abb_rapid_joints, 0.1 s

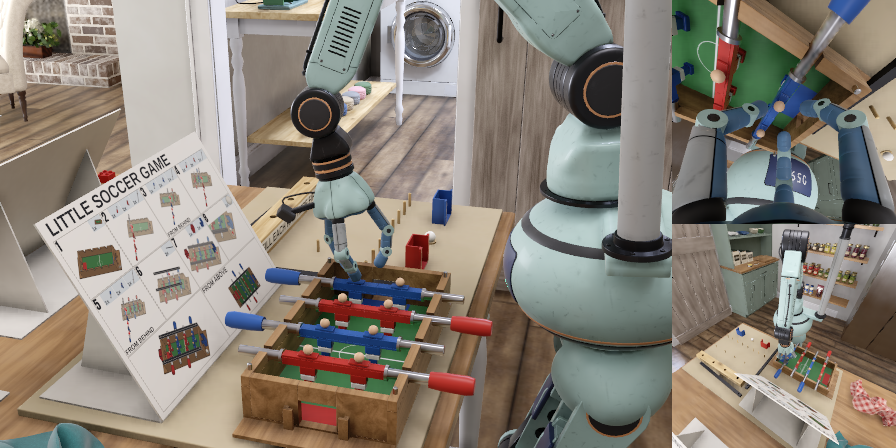R joints -17 32 122 8 35 103, 319 131 109, -26 3 -97, -5 -100 -2, 42, tips 0 -29 146, 25 15 147, -25 14 146. Torso joints 315. Base. Camera 38 1245 661, 25 -89 -39, -96 -27 -2
MoveAbsJ [-17.4,32.3,122.5,8.3,35.0,103.0], vmax, fine, tool0;
g_MoveTo 42.2;
Set_thumb [0.0,-29.4,146.2];
Set_index [25.3,14.6,146.6];
Set_middle [-24.8,14.4,146.5];
Set_torso [315.0];
Set_base [0.0,0.0,0.0];

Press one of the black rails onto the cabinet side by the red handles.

MoveAbsJ [-14.6,29.6,122.4,6.0,36.9,97.8], vmax, fine, tool0;
g_MoveTo 91.0;
Set_thumb [0.0,-58.4,146.2];
Set_index [50.3,29.6,146.6];
Set_middle [-50.9,29.4,146.5];
